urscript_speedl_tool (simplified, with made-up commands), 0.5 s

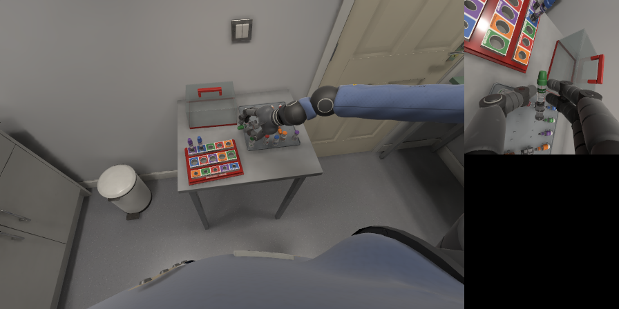R 58 708 597, -55 72 41, -31 -64 71, 17, tips 0 -20 176, 15 19 177, -15 19 178. Base. Head -8 57. Camera 1672, 0 84 54, 100 0 0

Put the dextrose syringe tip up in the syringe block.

speedl(in_tool([0.112, 0.006, 0.019, -0.55, 0.45, 1.06]), a=5)
rq_move(252)
set_thumb([0.000, 0.000, 0.000])
set_index([0.000, 0.000, 0.000])
set_middle([0.000, 0.000, 0.000])
set_base([0.000, 0.000, 0.000])
set_head([0.00, 0.00])
